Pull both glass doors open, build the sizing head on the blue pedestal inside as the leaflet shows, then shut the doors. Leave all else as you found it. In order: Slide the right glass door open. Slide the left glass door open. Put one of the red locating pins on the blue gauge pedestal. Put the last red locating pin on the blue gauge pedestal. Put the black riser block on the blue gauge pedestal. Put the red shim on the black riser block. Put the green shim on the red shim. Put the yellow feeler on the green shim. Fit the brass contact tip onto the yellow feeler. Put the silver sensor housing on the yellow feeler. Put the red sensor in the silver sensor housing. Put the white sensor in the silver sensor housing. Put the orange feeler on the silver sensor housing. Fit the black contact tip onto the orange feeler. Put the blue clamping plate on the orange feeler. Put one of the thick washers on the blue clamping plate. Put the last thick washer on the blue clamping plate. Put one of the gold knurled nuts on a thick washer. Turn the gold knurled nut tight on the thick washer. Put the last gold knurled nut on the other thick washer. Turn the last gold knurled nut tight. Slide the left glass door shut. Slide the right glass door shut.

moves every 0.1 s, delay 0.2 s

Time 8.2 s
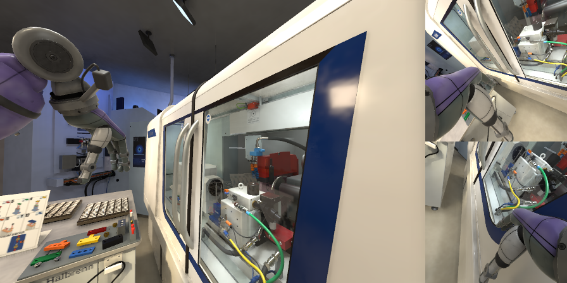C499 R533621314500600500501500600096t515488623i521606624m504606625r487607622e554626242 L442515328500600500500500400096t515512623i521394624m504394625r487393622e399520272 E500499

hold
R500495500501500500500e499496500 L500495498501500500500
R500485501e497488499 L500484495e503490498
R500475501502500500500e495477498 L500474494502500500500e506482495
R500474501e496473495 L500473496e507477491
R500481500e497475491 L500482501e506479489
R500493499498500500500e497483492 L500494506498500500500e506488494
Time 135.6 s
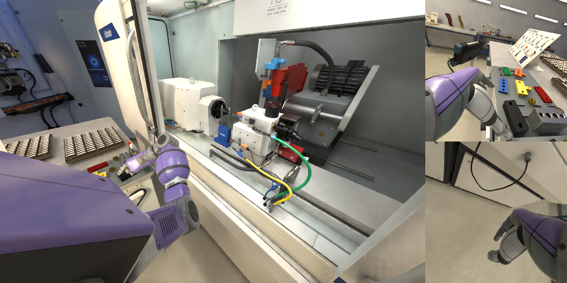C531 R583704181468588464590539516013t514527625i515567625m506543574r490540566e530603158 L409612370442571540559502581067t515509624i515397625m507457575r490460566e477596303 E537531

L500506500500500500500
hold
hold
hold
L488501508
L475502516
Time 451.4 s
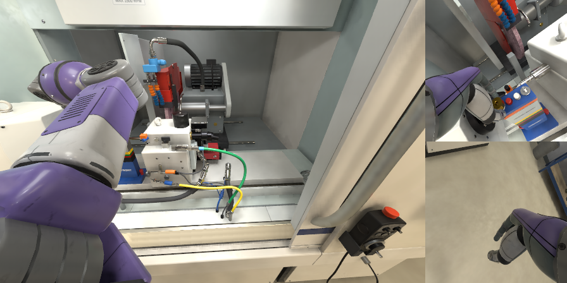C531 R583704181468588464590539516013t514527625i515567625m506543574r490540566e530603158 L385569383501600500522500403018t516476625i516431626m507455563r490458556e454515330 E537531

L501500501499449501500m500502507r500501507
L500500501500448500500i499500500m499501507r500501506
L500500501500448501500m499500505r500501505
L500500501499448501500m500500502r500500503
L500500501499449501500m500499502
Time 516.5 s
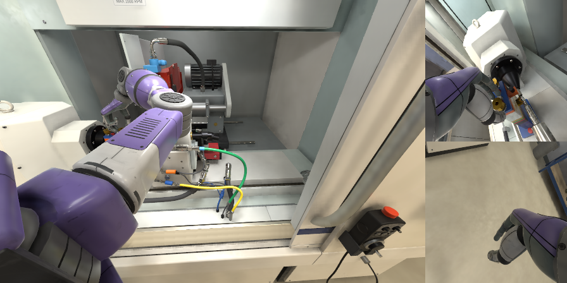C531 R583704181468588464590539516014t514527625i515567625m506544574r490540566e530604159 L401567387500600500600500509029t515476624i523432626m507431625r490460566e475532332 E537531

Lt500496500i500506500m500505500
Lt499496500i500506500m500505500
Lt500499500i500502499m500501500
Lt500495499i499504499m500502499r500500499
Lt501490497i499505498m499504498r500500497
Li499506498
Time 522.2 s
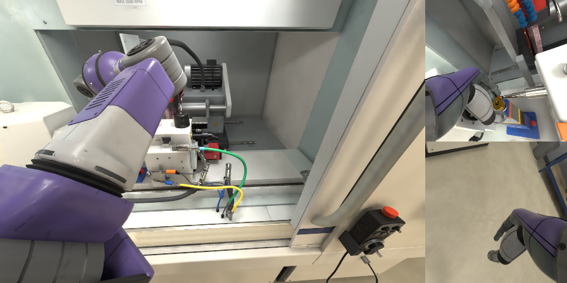C531 R583704181468588464590539516014t514527625i515567625m506544574r490540566e530604159 L401567386501600499561499421035t516478625i524428626m507428626r490459565e476510328 E537531

L500501501500453500500
L500501501500452500500
L499500500500451500500e479524508
L499500499500464501500
L499500499500484501500
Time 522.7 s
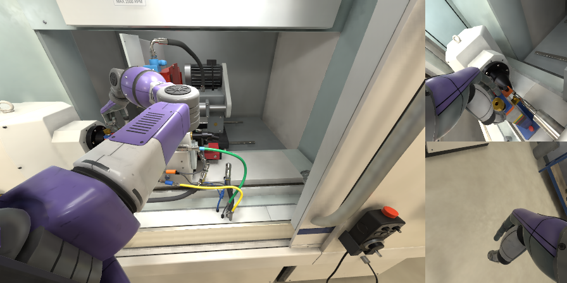C531 R583704181468588464590539516014t514527625i515567625m506544574r490540566e531604159 L402567387501600500600499496035t516478625i524428626m507428626r490459565e478529332 E537531

hold
hold
L500500501
hold
Lt499495500i500508500m500505500
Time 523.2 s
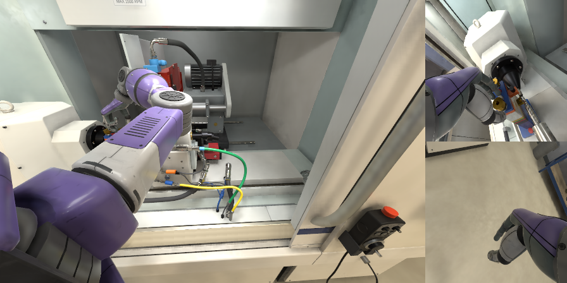C531 R583704181468588464590539516014t514527625i515567625m506544574r490540566e531604159 L402567387500600500600500510035t516478625i524428626m507428626r490459565e476531332 E537531

L500500501t499494500i500508500m500506500
Li500508499m500506500
Lt500495500i499508499m500506500
L500500500500508499500t500495500i499508500m500501500
L501500501500526499500t500499499i500502499m500502499
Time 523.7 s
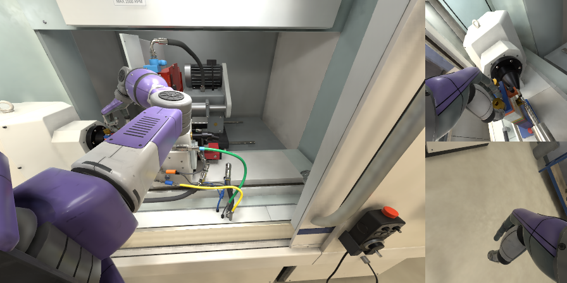C531 R583704181468588464590539516014t514527625i515567625m506544574r490540566e531604159 L401567387500600500600500510022t515473625i524436626m507434626r490459565e475530332 E537531

L502500501500542500500t501495498i499502498m499503498e522477492
L501500499500549501500t501491497i499504498m499506498r500500497
L500499499500550500500t500490498
L499499499500549500500m500506498r500500497
L499499499501549500500r500500497
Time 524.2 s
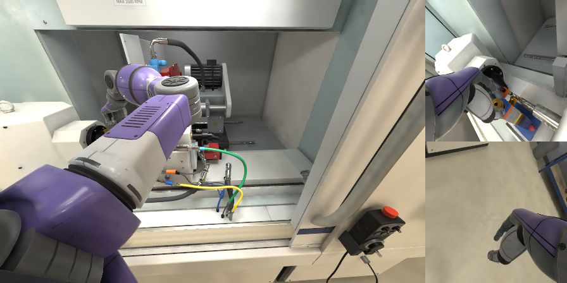C531 R584704181468588464590539516014t514527625i515567625m506544574r490540566e531604159 L402567387501600499584499446019t516471624i524438625m506435626r490459563e481518329 E537531

L499499499501550500500t498491498
L499500500501550500500r500500497e454471493
L499500500501551500500
L499499501501552500500r500499497
L498499501500551500500e446503496
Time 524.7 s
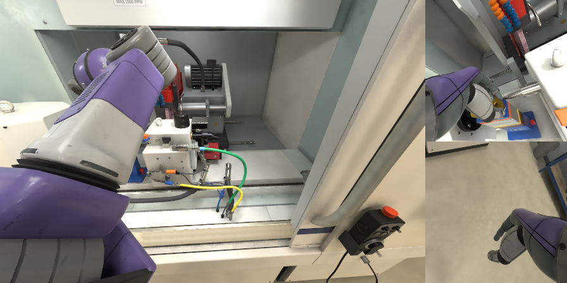C531 R583704181468588464590539516014t514527625i515567625m506544574r490540566e530604159 L402567387500600499511499401019t516472625i524439625m506436625r490459559e462501326 E537531

L498499501500550500500
L498500501500548499500t496489497m500503499r500499498
L498500502501544499500
L499500502501531500500
L499500502500515500500
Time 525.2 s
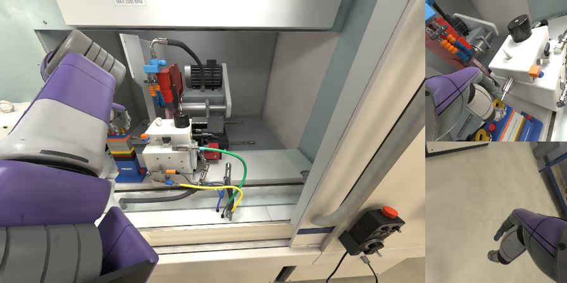C531 R583704181468588465590539516014t514527625i515567625m506544574r490540566e530604159 L402567387500600500433500426019t517473625i524439625m506437625r490458556e437509324 E537531

Lt494490497r500499500
hold
Lt494491497
L499500502t498496499i500501500m500501500
L500501501t501500500i500499500m500499500r500501500e503502502
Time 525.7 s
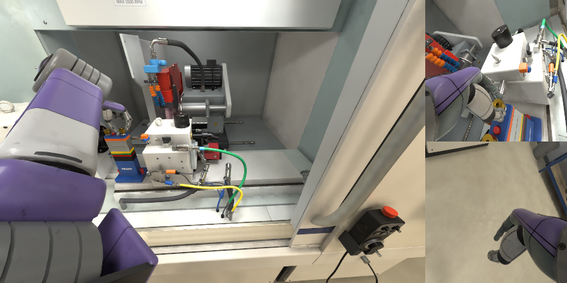C531 R583704181468588464590539516014t514527625i515567625m506544574r490540566e530604159 L402567387500600500424500435019t517472625i524439626m506437625r490457556e432512324 E537531

L500501501500487500500t500501500
L500501501500468500500t500502500i500498500m500498500
L501500500500454500500t499502500i500498500m500497500
L501500499499450500500t500503500i500496500m500496500e553480503
L500500499499450500500t499505500i500492500m500494500r500501504
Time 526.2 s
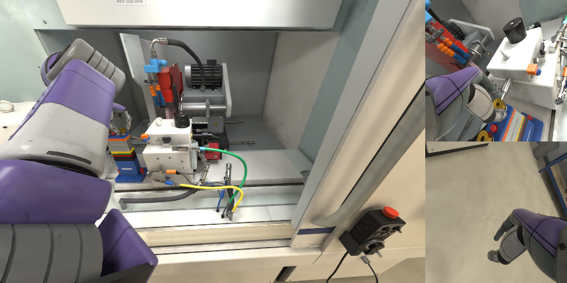C531 R584704181468588464590539516014t514527625i515567625m506544574r490540566e531604159 L402568387500600501453501412025t517475625i524437626m506434625r490458556e446506326 E537531

L499500500499449501500t498503500r500502506
L500501500499449501500t498501500r500502508e553507503
L501500500500448501500
L500500500500450501500r500500504
L500500501500451500500t500499500
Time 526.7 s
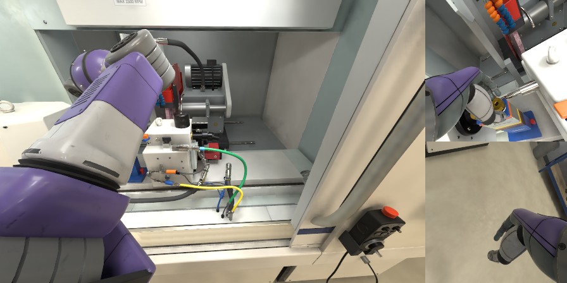C531 R583704181468588464590539516014t514527625i515567625m506544574r490540566e531604159 L402568386500600500540500408035t515479625i524429626m506429625r490460564e471506327 E537531

L500501501500452500500
L500501501499451501500r500500501
L500501501499450501500
L500500501500450500500
L499500500500458500500e479517506
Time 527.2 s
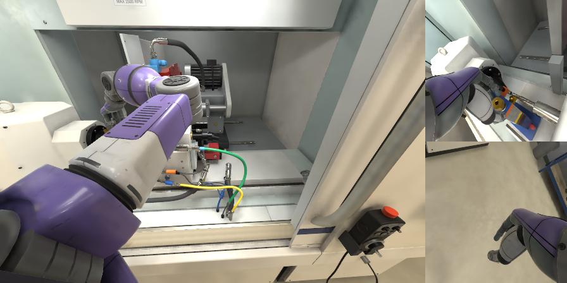C531 R583704181468588464590539516014t514527625i515567625m506544574r490540566e531604159 L402567387500600499596499471034t515478625i524429626m506428625r490460566e482526330 E537531

L499500499500476501500
hold
L501500500500499500500
L501500500
hold
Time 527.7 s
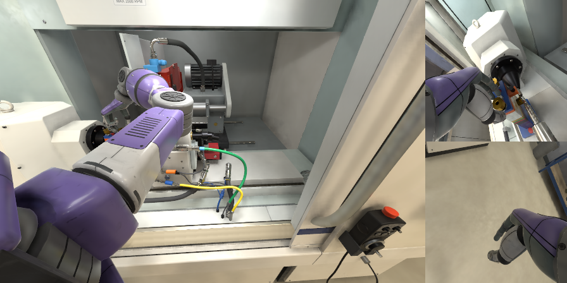C531 R583704181468588464590539516014t514527625i515567625m506544574r490540566e530604159 L402567386500600500600500509034t515478625i524429626m506428625r490460566e476531332 E537531

Lt500493500i500506500m500505500
hold
L500500500i500507500m500505500
Lt500494500i500507500m500505500
Li499502500m500505500
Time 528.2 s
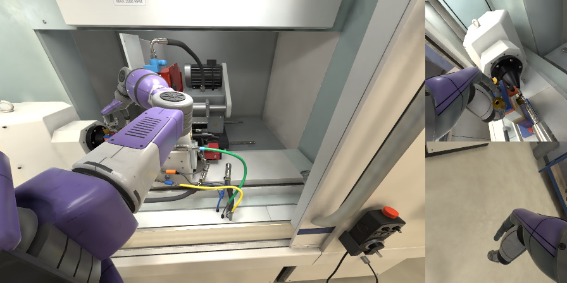C531 R583704181468588464590539516014t514527625i515567625m506544574r490540566e531604159 L402567386500600499600500509023t515472625i524434626m506433625r490460566e476531332 E537531

Lt500500499i499501499m500505500
Lt500494498i499505498m500502499
Lt500490497i499508498m500503498r500500497
L501500500500509499500
L501500501500528499500t501491498r500500497
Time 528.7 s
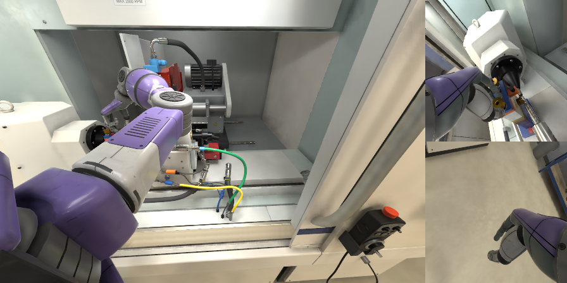C531 R583704181468588464590539516014t514527625i515567625m506544574r490540566e531604159 L402567386500600499600500509020t515471625i524436626m506436626r490460566e476531332 E537531

L501500501501544500500r500500497e521476492
L501500500501549500500t501490497m500504498r500500497
L501500500500549500500t502489497i499508498m500505498r500500497
L500500500500549501500r500500497
L500499500501549500500e472455492
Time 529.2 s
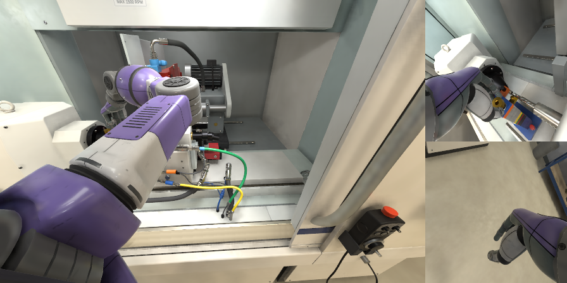C531 R584704181468588464590539516014t514527625i515567625m506544574r490540566e531604159 L402568387501600499583499445019t515470624i524436626m506435625r490460560e481519329 E537531

L501499500500550500500r500499497
L501500501500552500500
L501500501500552500500e450483495
L501499501501551500500i499507498r500499499
L501499501501551500500
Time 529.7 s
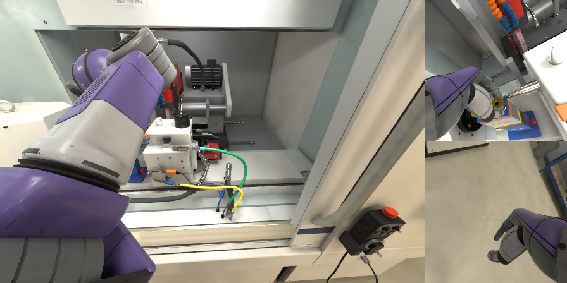C531 R584704181468588464590539516014t514527625i515567625m506544574r490540566e531604159 L402568387500600499509499400019t515471624i524437626m506436625r490459557e462502326 E537531

L501499500500550500500
L501500500500548500500e448519496
L501500500500544499500
L501499500500528499500i499505499m500502499r500499500
L501500500500511500500
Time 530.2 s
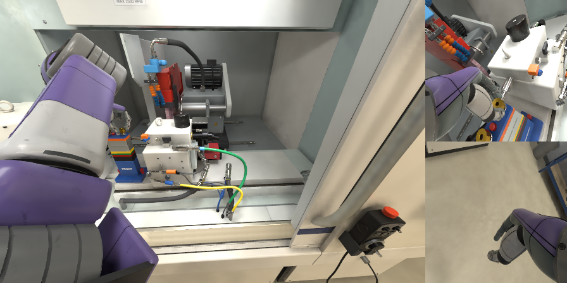C531 R584704181468588464591539516014t514527625i515567625m506544574r490540566e531604159 L402568387500600500430500428019t515472625i524438626m506437625r490458556e436509324 E537531

Lt501489498i499504499
L501499500500500500500t500488497i499505498
Lt501487497
L501500500
hold
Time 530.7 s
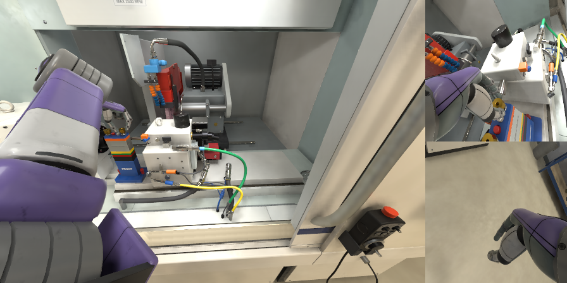C531 R584704181468588464590539516014t514527625i515567625m506544574r490540566e531604159 L402568387500600500423500436019t515472625i524438626m506437625r490457556e433512324 E537531

hold
Lt501490497i499504499
Lt500496499i500501500m500501500
Lt500501500i500499500m500499500
L500500500t500501500i500499500
Lt500501500i500498500m500498500
Lt500501500i500497500m500497500
Lt500504500i500494500m500494500r500500501
Lt500505499i500493499m500494500r500502505
Lt500503500i500495500r500501505
Lt500501500r500501505
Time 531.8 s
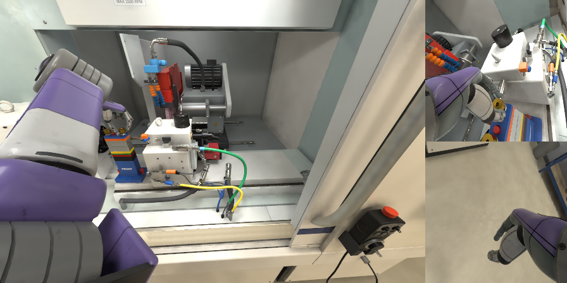C531 R584704181468588464590539516014t514527625i515567625m506544574r490540566e531604159 L402568387500600500424500436029t515476625i524433626m506431625r490457557e433512324 E537531

L500500500500498500500i499499500r500501505
L500500501500483500500r500501504
L501500501500466500500r500501503
L501499500500455500500e548473503
L501499499500451500500
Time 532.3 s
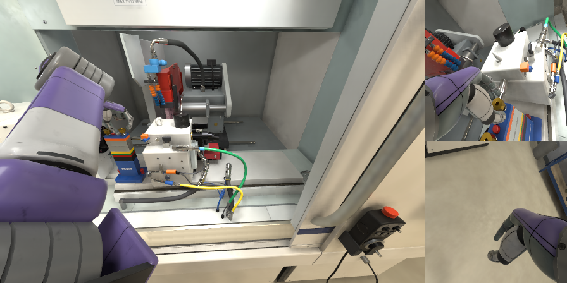C531 R584704181468588464591539516014t514527625i515567625m506544574r490540566e531604159 L402568387500600500434500425035t515478625i523429625m506428625r490459565e440508325 E537531

L500500499500450501500e552487502
L499500500499449501500
L500500500499449501500
L501500501500448501500e551518505
L501500501500449501500
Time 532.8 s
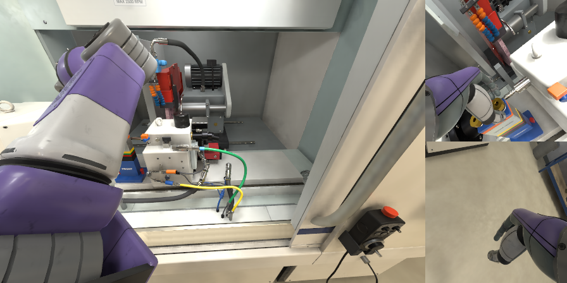C531 R584704181468588464590539516014t514527625i515567625m506544574r490540566e531604159 L402568387500600499516499401035t515478625i523429625m506428625r490460566e466503326 E537531

L500500501500452500500
L500501501500451500500
L500501501500452501500
L500501501499451501500
L500500501500450500500
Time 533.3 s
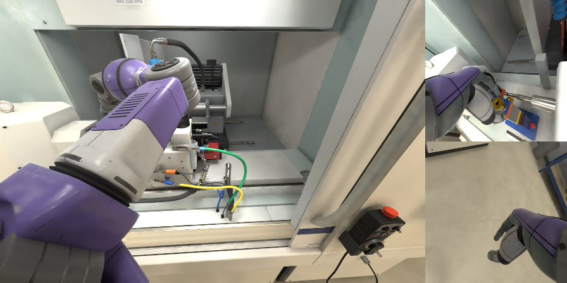C531 R583704181468588464590539516014t514527625i515567625m506544574r490540566e531604159 L402567386501600500582499443035t515478625i523429625m506428625r490460566e481517329 E537531

L499500500500459501500e478518506
L499500499500479501500
L499500499500493500500
L500501500
hold
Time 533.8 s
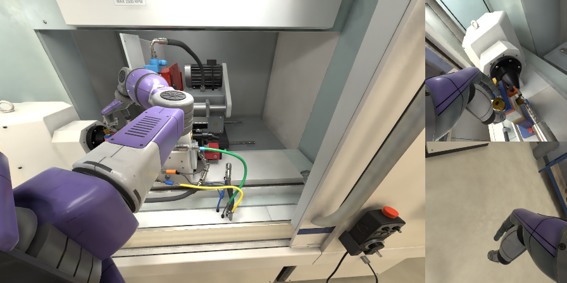C531 R584704181468588464591539516014t514527625i515567625m506544574r490540566e531604159 L402568386499600500600501510035t515478625i523429625m506428625r490460566e476531332 E537531

hold
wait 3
L501501500
hold
hold
hold
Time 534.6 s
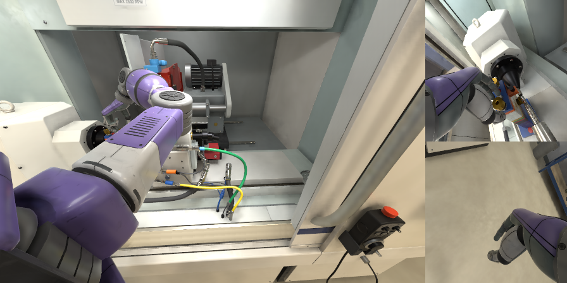C531 R584704181468588464590539516014t514527625i515567625m506544574r490540566e531604159 L402568387500600500600500510035t515478625i523429625m506428625r490460566e476531332 E537531

Lt500495499i500502500m500502500
Lt500493499i500504500m500504500
Lt500494500
Lt500496500i500504500m500504500
Lt500497500i500504500m500504500
Lt500496500i500504500m500504500
Lt500501500i500499500m500504500
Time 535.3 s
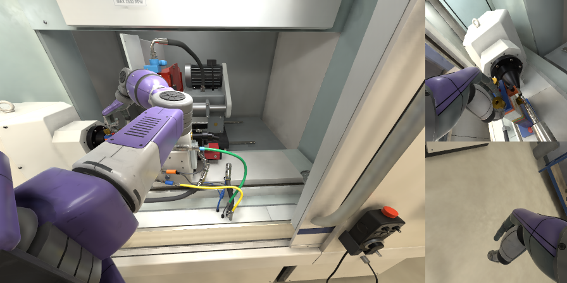C531 R584704181468588464590539516014t514527625i515567625m506544574r490540566e531604159 L402568387500600500600500510023t515472624i523433625m506433625r490460566e476531332 E537531

Lt500497499i500501500m500501500
Lt501492498i500503499m500502499r500500498
Lt501491498r500500497
L500500500500503500500t500494498
L500500501500520499500t500494499m500503499r500500497
L500500501500539499500i499504500r500500497
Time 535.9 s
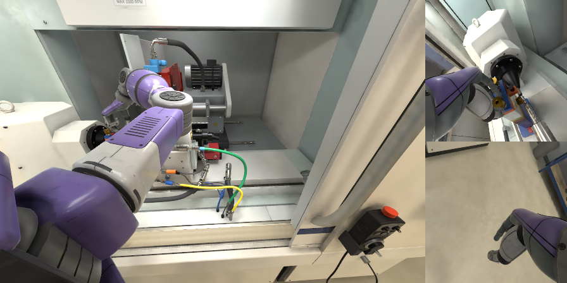C531 R584704181468588464590539516014t514527625i515567625m506544574r490540566e531604159 L402568387500600500600500508020t515470624i524434625m506435625r490460563e476531332 E537531

L500499500500549500500t501493499m500504499e518467492
L500499500501550501500t501491498i499504499r500500497
L500500500500549501500m500505498
L500500500500548501500r500499497
L500500501500550500500e462458491
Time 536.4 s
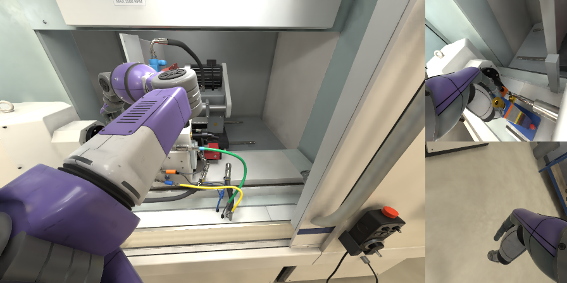C531 R583704181468588464590539516014t514527625i515567625m506544574r490540566e530604159 L402568386500600500577500437020t515470624i523435625m506435625r490460559e480514328 E537531

L500500501500551500500t502490497
L500500501500552500500r500499499
L501500501500551500500e449491495
L501499501500551500500
L501499501500551500500
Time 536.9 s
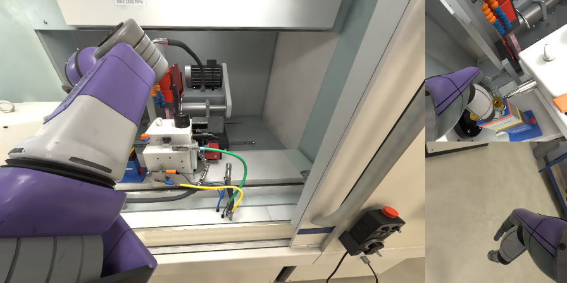C531 R584704181468588464590539516014t514527625i515567625m506544574r490540566e531604159 L402568387500600499499499400020t515471624i523435625m506436625r490458556e458501325 E537531

L501500501500550500500
L501500501500547499500t500489497m500502499r500499499
L501500500500536500500
L501500500500519500500i500502500
Lt499489497
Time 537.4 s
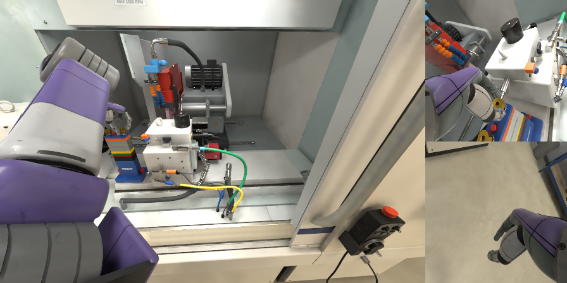C531 R584704181468588464591539516014t514527625i515567625m506544574r490540566e531604159 L402568387500600500427500432020t516471624i523436625m506436624r490457555e434511324 E537531

hold
hold
L500500500500500500500i500502499
hold
Lt499489497
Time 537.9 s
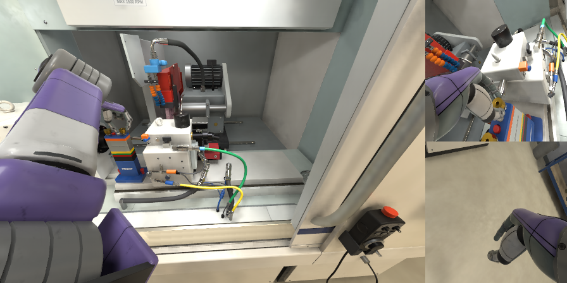C531 R584704181468588464590539516014t514527625i515567625m506544574r490540566e531604159 L402568387500600501423501436020t516471624i524436625m506436624r490457555e432512324 E537531

L501500501
Lt499493499i500501500m500501500
L501500500t500499500i500501500m500501500
L502500500498499501500t500501500i500499500m500499500
Lt500501500i500498500m500498500
Lt500501499i500497500m500497500
Lt500501499i500496500m500497500
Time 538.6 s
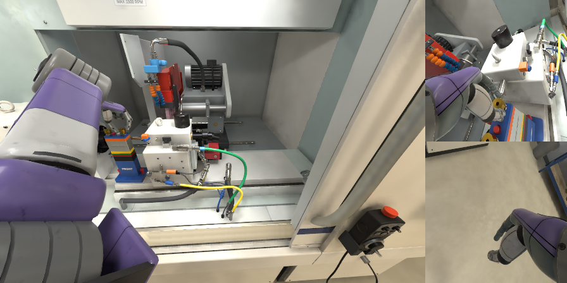C531 R584704181468588464590539516014t514527625i515567625m506544574r490540566e531604159 L402568387500600501424501435023t515474625i524435625m506436625r490457555e433512324 E537531

L499501499t500504499i500496500m500496500r500501503
Li500496500m500496500r500501505
Lt500502500r500501505
Lr500501505
L500500500500493500500r500501505
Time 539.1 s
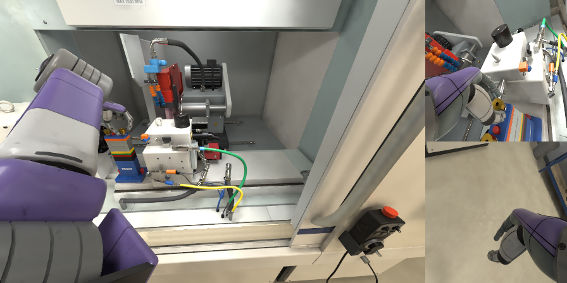C531 R584704181468588464590539516014t514527625i515567625m506544574r490540566e531604159 L402568387500600500424500435033t515478624i524430625m506430625r490458559e433512324 E537531

L500500500500477500500r500501505
L501499500500461500500r500501503
L501499500500453500500m501499500e551475502
L501499500500450501500
L500500500500449501500e553490502
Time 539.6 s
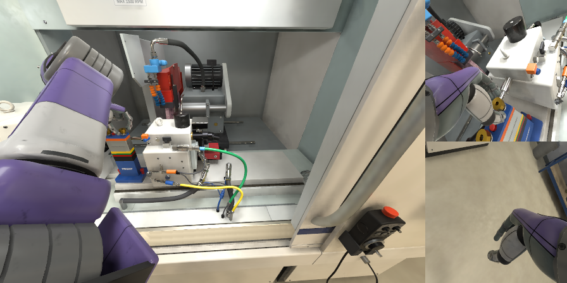C531 R584704181468588464590539516014t514527625i515567625m506544574r490540566e531604159 L402568387500600500453500412034t515478624i524429625m506429625r490460566e447504325 E537531

L500501500500449501500
L500500500500450500500
L500500500499449500500
L500500501499449500500
L501501501500451501500
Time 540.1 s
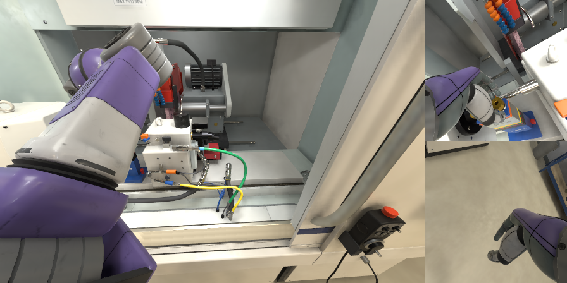C531 R584704181468588464590539516014t514527625i515567625m506544574r490540566e531604159 L402568386501600500540500409034t515478624i524429625m507429625r490460566e473506327 E537531

L501501502500450501500e523553509
L501501501499450501500
L500501501499449500500
L499500500500451500500
L498500499500468501500
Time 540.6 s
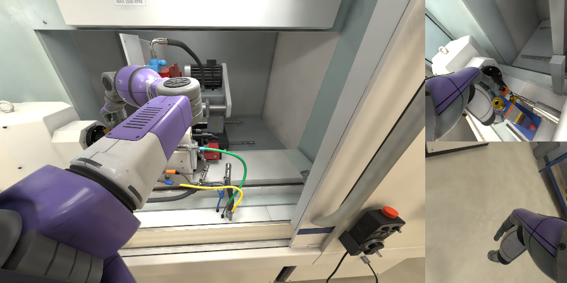C531 R583704181468588464590539516014t514527625i515567625m506544574r490540566e530604159 L402568386500600500593499464034t515478624i524429625m507429625r490460566e482525330 E537531

hold
L500500500500498500500
hold
hold
Lt500498500i500502500m500502500
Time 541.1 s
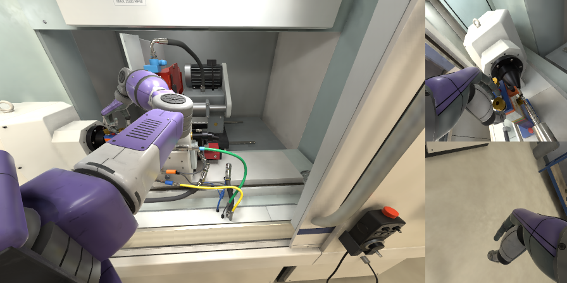C531 R583704181468588464590539516014t514527625i515567625m506544574r490540566e531604159 L402568386500600500599500510034t515478624i524429625m507429625r490460566e475532332 E537531

Lt500496500i500504500m500504500
Li500504500
Lt500496500i500504500m500504500
Lt500497500i500504500m500504500
Lt500497500i500504500m500504500
Lt500497500i500504500m500504500
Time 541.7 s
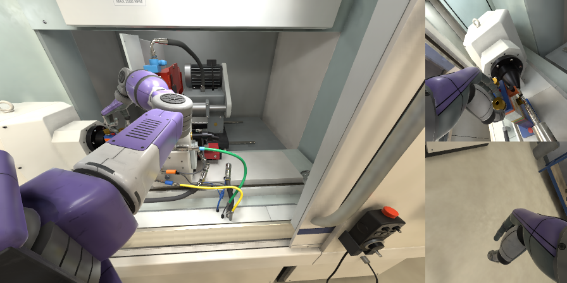C531 R583704181468588464590539516014t514527625i515567625m506544574r490540566e531604159 L402568386500600500599500510025t515473624i524434625m507433625r490460566e475532332 E537531

Lt500499500i499501500m499500500
Lt500494499i499502499m499501499r500500499
Lt501490497i499504498m500503498r500500497
L501501500500503500500t501491498
L501500500500520499500t501491498i499506499m500505499r500500497
L500500500500539499500t500492498r500500497e522481493
L500500500501549500500
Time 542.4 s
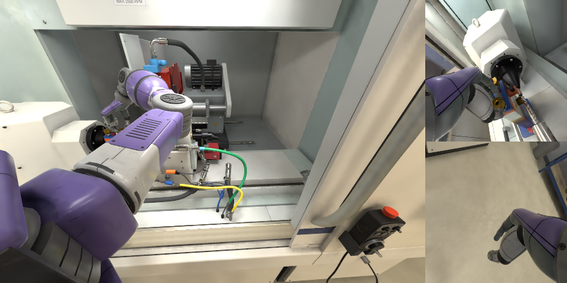C531 R583704181468588464590539516014t514527625i515567625m506544574r490540566e531604159 L402568386500600499600500506021t516471624i524435625m506435624r490460563e478532332 E537531

L501500500501549501500m500504499r500500497
L501500500500549501500
L501500500500549500500r500499497e478457494
L500500500500550500500
L500500500500551500500
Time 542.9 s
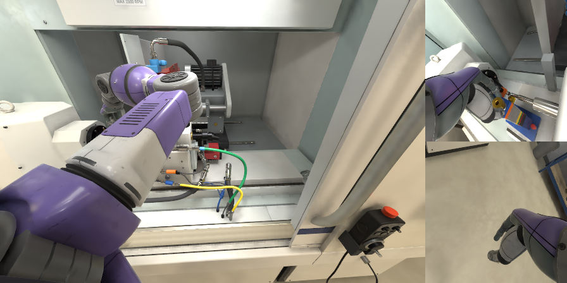C531 R584704181468588464590539516014t514527625i515567625m506544574r490540566e531604159 L402568387500600499572500430021t515471624i523435626m506436625r490460559e479514329 E537531

L501500500500552500500r500499499e452479496
L501500500500551499500
L501500500500551499500
L501500500500552500500t501491498r499499499
L501500500500551500500e445515496
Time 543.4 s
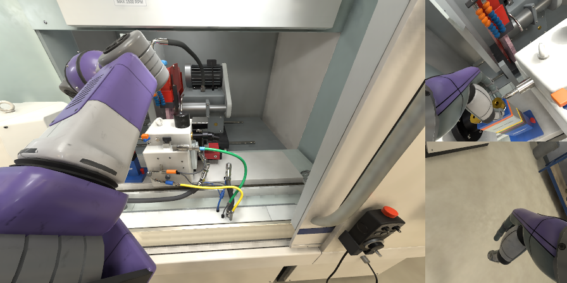C531 R584704182468588464590539516014t514527625i515567625m506544574r490540566e531604159 L402568387500600500490500400021t515472624i523436625m506436625r490458557e455505327 E537531

L500500500500549500500
L500500499500535499500
L500500499500516499500
hold
hold
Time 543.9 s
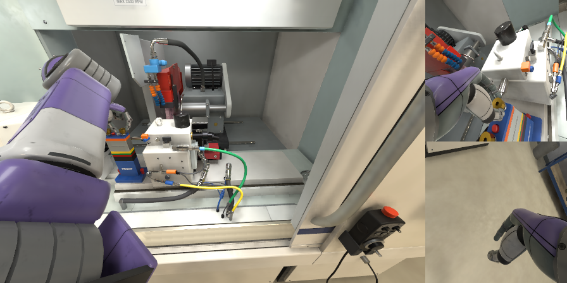C531 R584704181468588464590539516014t514527625i515567625m506544574r490540566e531604159 L402568386499600500424499435020t515472624i523436625m506436625r489457556e434514325 E537531

Lt501491498i500503499m500503499
Lt501496499i500502499m500501499
Lt500501500i500499500m500500499
Lm500499500
Lt500502500i500498500m500499500
L500500501t500502500i500498500m500498500
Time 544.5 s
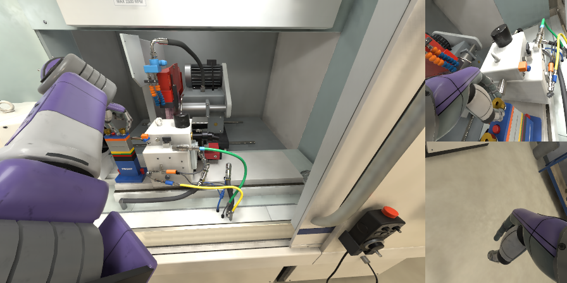C531 R584704181468588464590539516014t514527625i515567625m506544574r490540566e531604159 L402568386500600500423500436023t514474624i523435625m506435625r489457556e433514325 E537531

Lt500504500i500496500m500496500
Lt501504500i500495500m500495500r500502504
Lr500501505
Lt501501500r500500506
Lr501501506
L500500500500487500500
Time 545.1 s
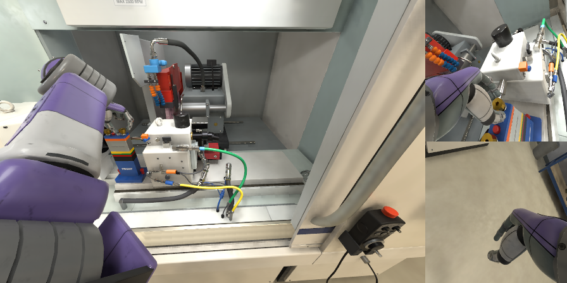C531 R584704181468588464590539516014t514527625i515567625m506544574r490540566e531604159 L402568387500600500424500436033t515478624i523430625m506429625r489459560e433514325 E537531

L500500500500469500500r501501503
L501499500500456501500
L501499499500451501500r500500501
L500500500500449501500
L500501500500449500500e554499503
